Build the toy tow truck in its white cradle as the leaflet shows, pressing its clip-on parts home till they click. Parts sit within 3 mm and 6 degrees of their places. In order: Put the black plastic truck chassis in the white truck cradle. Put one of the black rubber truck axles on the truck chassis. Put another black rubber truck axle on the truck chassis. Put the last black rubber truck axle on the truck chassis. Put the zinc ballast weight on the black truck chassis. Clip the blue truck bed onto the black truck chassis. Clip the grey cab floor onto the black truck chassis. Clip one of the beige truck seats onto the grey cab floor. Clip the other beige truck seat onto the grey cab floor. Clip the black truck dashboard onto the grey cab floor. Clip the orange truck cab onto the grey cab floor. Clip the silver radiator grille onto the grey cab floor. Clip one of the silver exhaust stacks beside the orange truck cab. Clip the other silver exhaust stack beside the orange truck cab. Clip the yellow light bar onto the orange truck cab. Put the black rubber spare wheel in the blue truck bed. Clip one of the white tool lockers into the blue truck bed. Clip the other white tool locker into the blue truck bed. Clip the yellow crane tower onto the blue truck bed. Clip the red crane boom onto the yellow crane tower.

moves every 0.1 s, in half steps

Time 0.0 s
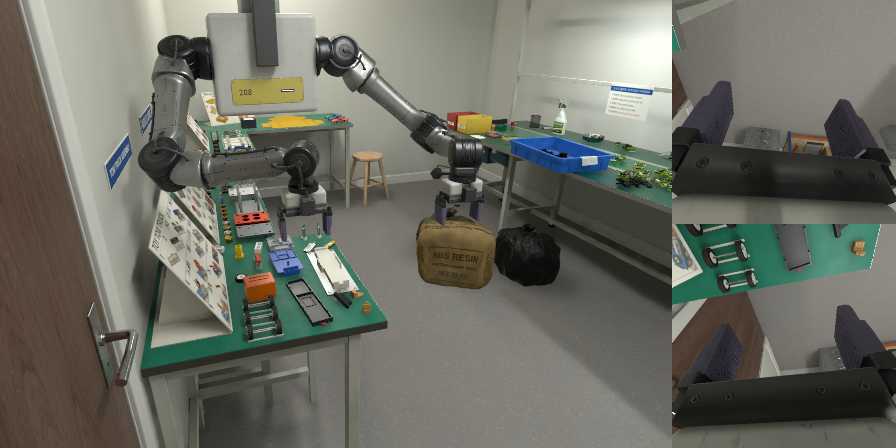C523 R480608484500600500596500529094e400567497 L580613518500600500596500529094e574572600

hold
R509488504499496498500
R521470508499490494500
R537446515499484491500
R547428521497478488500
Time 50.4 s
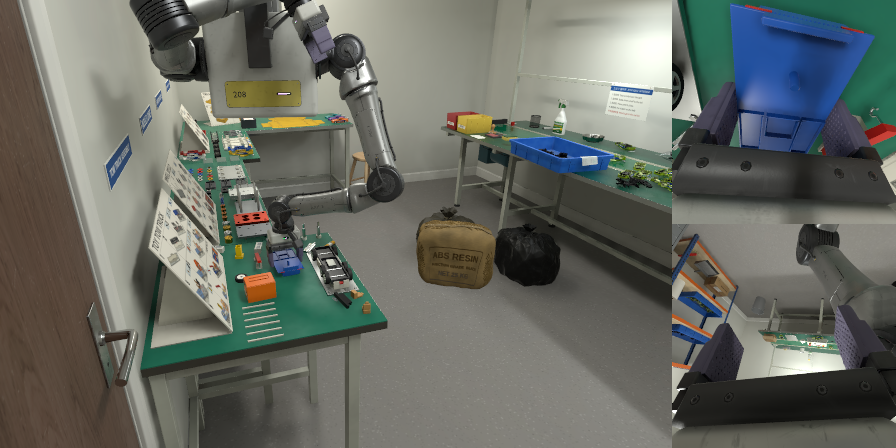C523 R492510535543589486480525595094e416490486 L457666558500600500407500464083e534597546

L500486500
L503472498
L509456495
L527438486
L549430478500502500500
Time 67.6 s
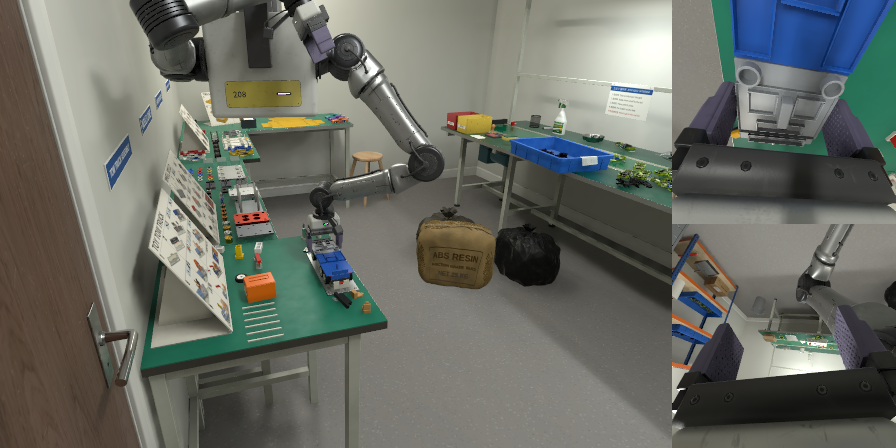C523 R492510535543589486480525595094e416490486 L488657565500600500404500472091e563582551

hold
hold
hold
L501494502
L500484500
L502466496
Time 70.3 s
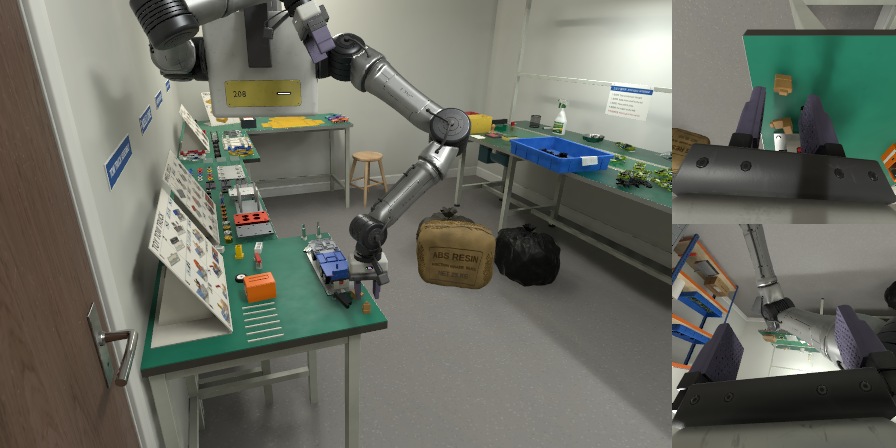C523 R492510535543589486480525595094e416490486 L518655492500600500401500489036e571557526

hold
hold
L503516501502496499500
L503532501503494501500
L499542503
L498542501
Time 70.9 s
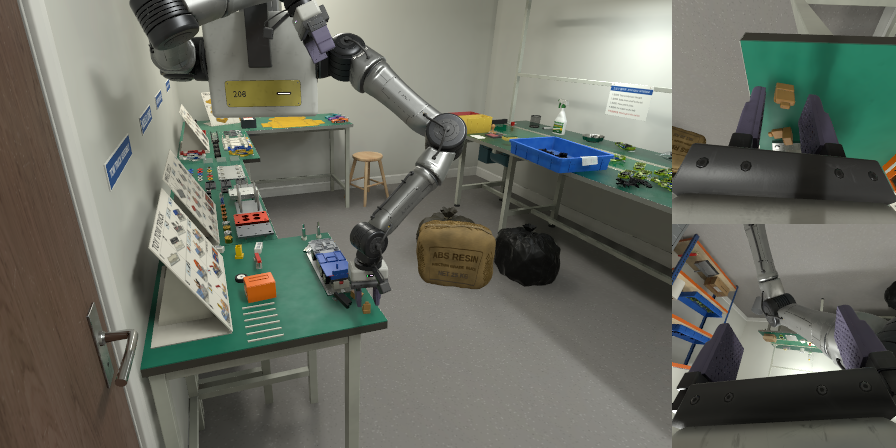C523 R492510535543589486480525595094e416490486 L518662492500600501401500486036e568560526

L500532500
L500518500
L500508500
hold
L500500500
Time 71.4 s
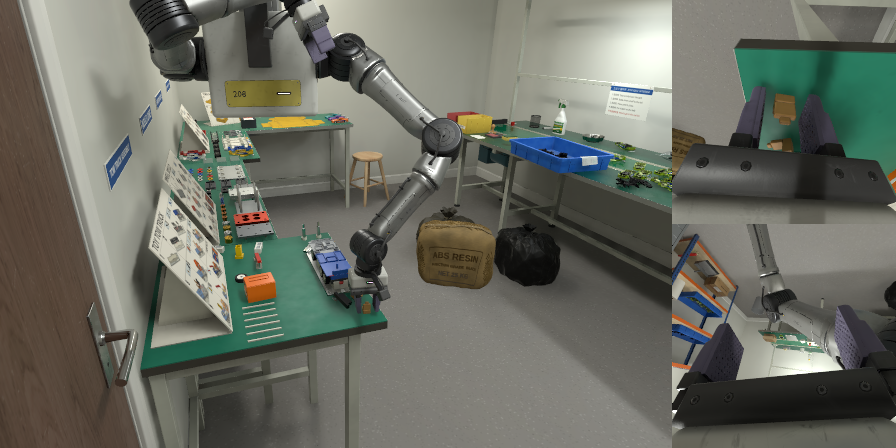C523 R492510535543589486480525595094e416490486 L518666492500600501401500486036e566562526

L500498500500498500464
hold
L500500500
hold
hold
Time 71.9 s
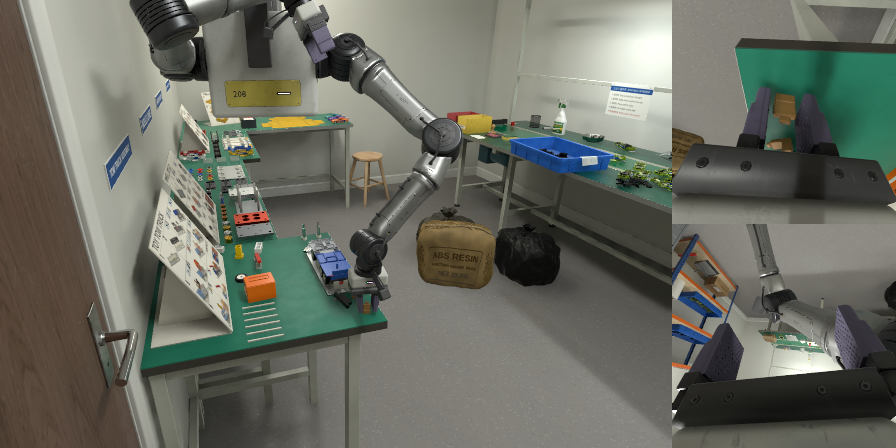C523 R492510535543589486480525595094e416490486 L518665492500600501401500485024e566562526

hold
hold
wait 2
L500494500
L500484500
L500466504
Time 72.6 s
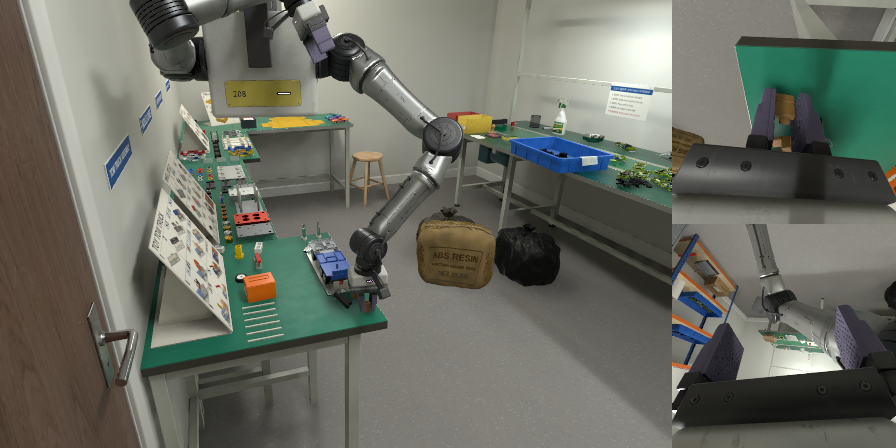C523 R492510535543589486480525595094e416490486 L518665492500600501401500485019e567562526

L495448515
L486436539500498500500
L477432567500496500500
L469440588500494500500
L464454600500494500500
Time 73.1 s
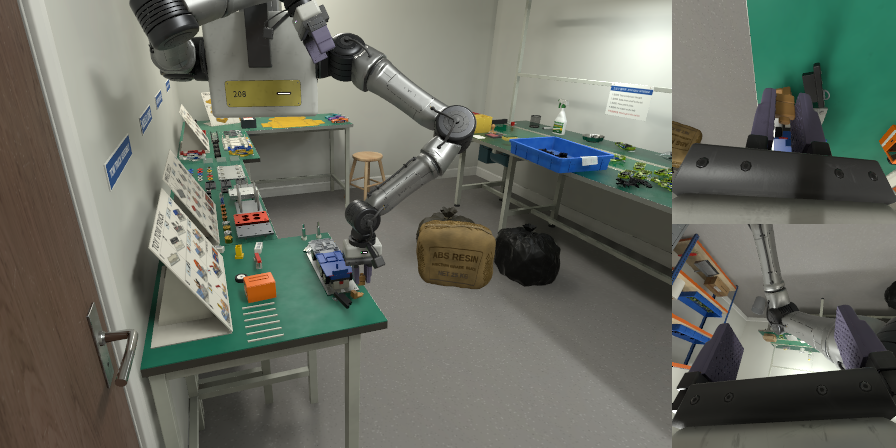C523 R492510535544589486480525595094e416490486 L515650502500600500401500484019e575555531

L462466604500494500500e516504528
L461474607500494500500
L462480609503494501500
L461486611503494501500
L461492611500494500500
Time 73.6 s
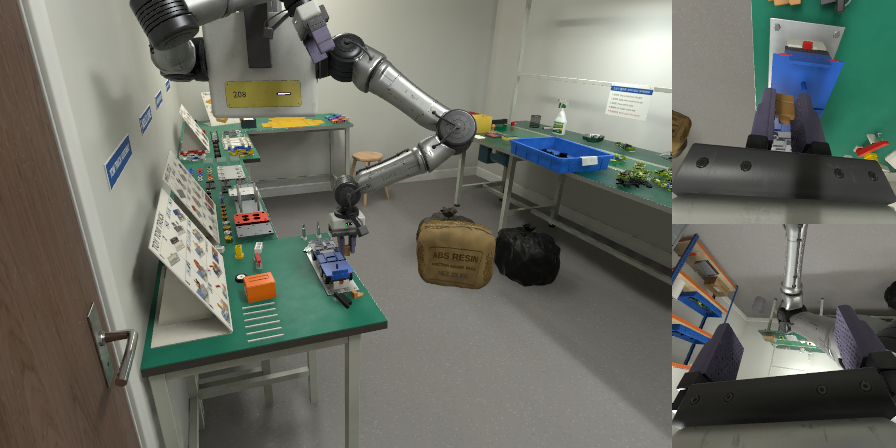C523 R492510535543589486480525595094e416490486 L505641533500600501403500478019e578560539

L460496610500494500500
L459504608500494500500
L462512604500494500500
L470522587500494500500
L480528561
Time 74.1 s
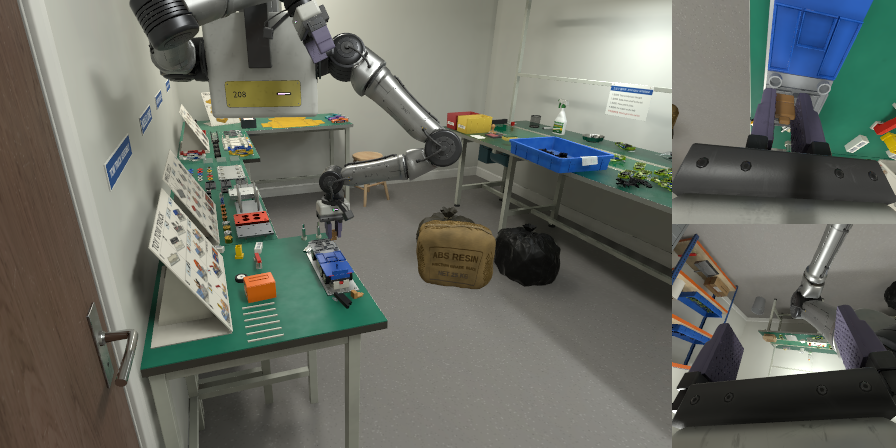C523 R492510535543589486480525595094e416490486 L495643560500600500404500472019e572573549

L489526532
L497518511
L500508500
hold
hold
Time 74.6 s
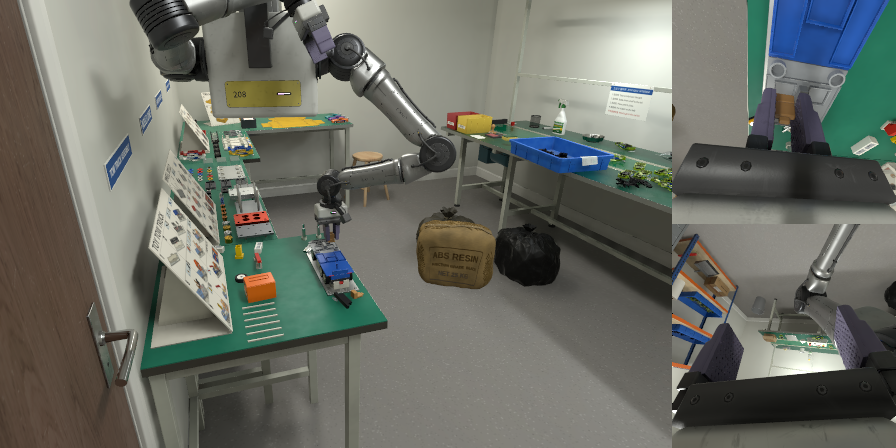C523 R492510535543589486480525595094e416490486 L494647564500600500404500472019e570576551

L497510499501498502500
L497520499
L498522501
L500518500
L500516500
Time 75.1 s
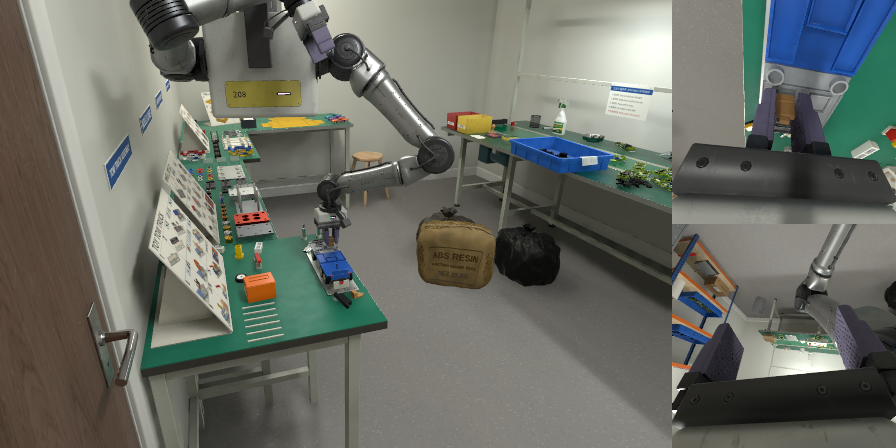C523 R492510535543589486480525595094e416490486 L493651564499600501404499471019e569577551

L500516500
L500514500
L500518500
hold
hold
L500508500
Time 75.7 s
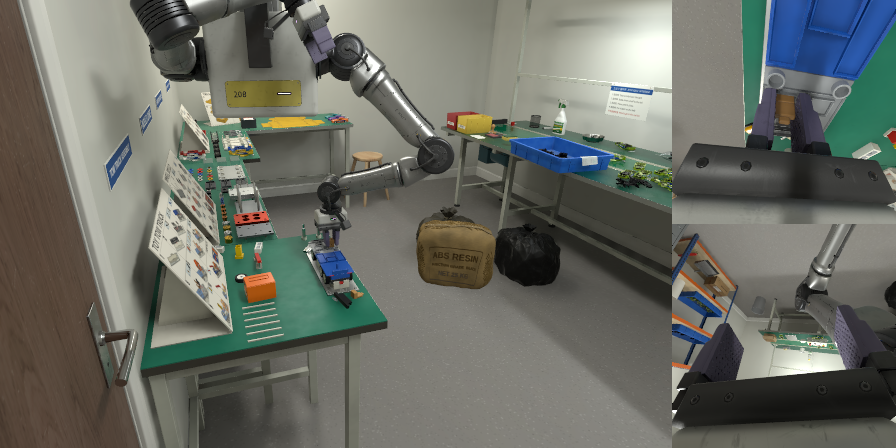C523 R492510535544589486480525595094e416490486 L493652564499600501404499471019e569577551

L500502500500500500510
hold
L500500500
hold
hold
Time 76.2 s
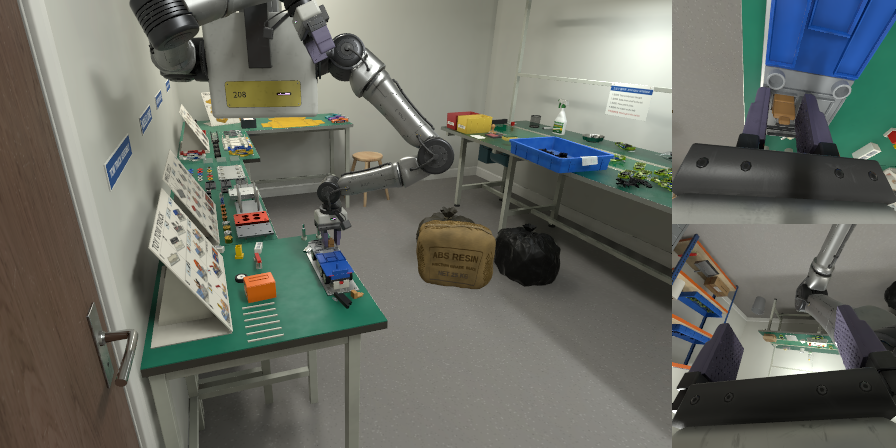C523 R492510535543589486480525595094e416490486 L493652564499600501404499471029e569577551

hold
hold
L500492500
L500482500
L502460496500496500500
L505444488501486502497e519478493
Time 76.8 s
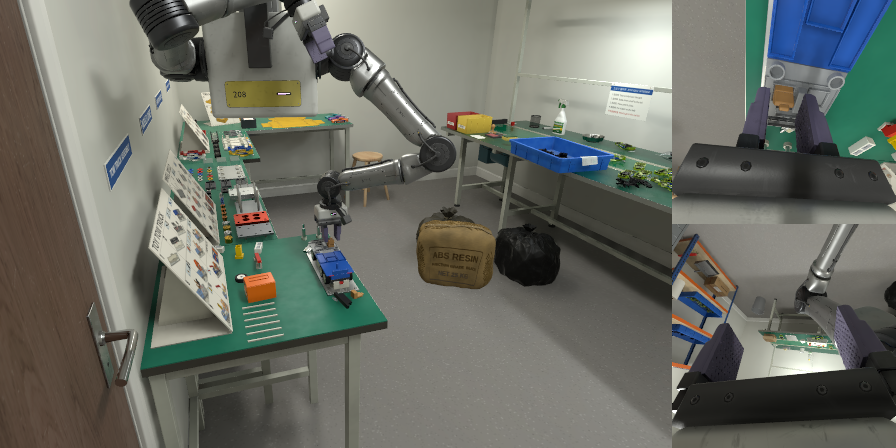C523 R492510535543589486480525595094e416490486 L494646563499600501405499469029e571576551

L516444456499458505500e534462503
L528456425496426509500e547450516
L536474409497408514500e549448524
L536492404498404515500e539458523
L535506402500402519500e530466519
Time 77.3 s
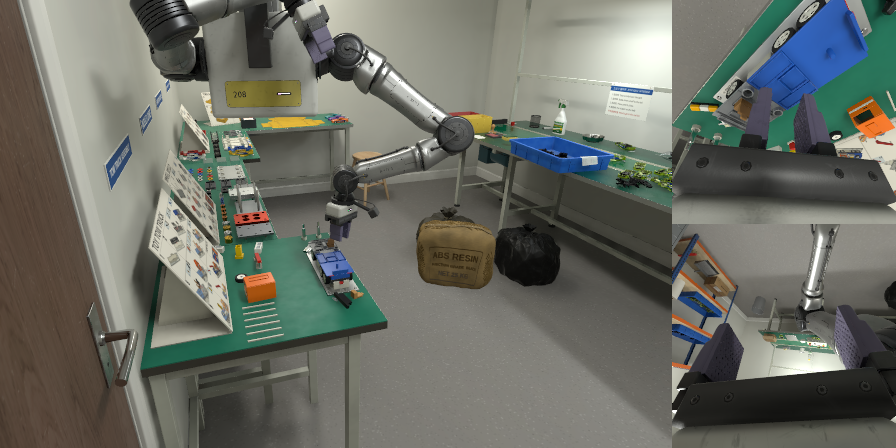C523 R492510535544589486480525595094e416490486 L500639545491599496442491419026e581565555

L535516402502404520500
L538524403505404520500
L536532404506404522500
L535544410509410523500
L531554419509420523500
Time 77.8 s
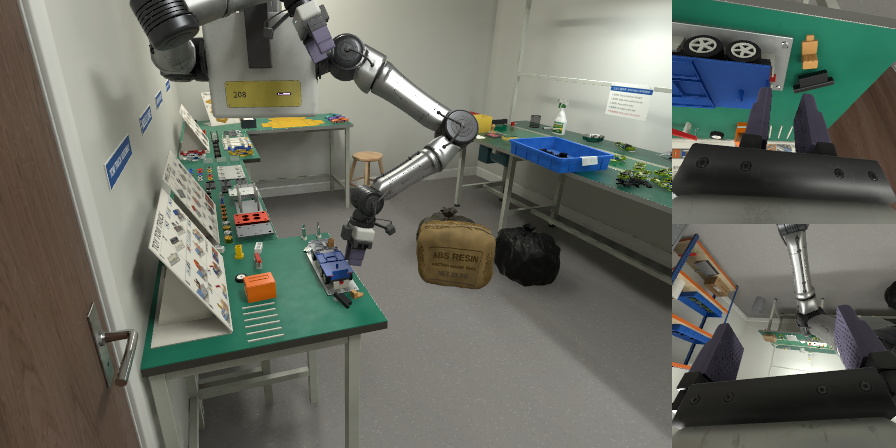C523 R492510535543589486480525595094e416490486 L510648518478597488533496406026e583562557

L522554443506446515500
L511548472504470507500
L504530491502488503500
L501510497
hold
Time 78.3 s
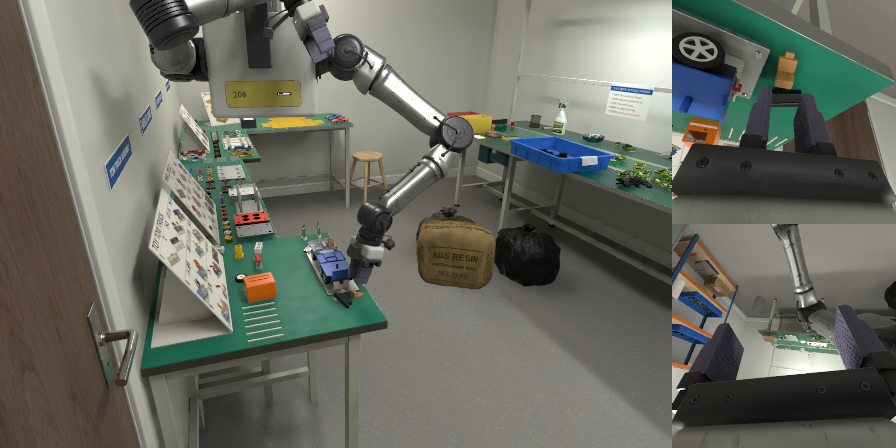C523 R492510535543589486480525595094e416490486 L512656512475596485552501414026e580566557

hold
hold
hold
L500514500
L499530503
L499542503
